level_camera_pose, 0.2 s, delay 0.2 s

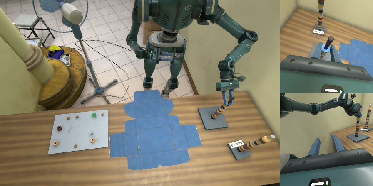R 220 724 764, 99 0 -16, -16 -1 -99, 42. L 521 735 419, 17 64 -75, -98 -1 -22, 27. Base. Camera 967, 1 84 54, 100 -1 0
R555681441599500484484499401042 L630684355517564425402499478027 B500500500

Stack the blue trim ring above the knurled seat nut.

L630684355517564425402500478039
